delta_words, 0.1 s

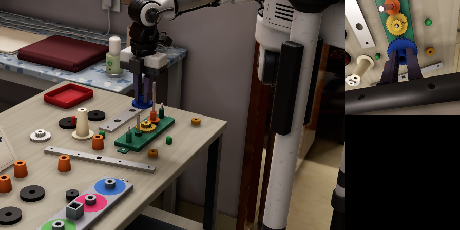R -54 591 1358, -1 100 0, 89 1 -46, 15. Base. Camera 716, 2 43 90, 100 -4 0

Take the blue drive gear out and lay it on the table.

R right 32 up 1 away 11 tipaway 0 close 15 B500500500
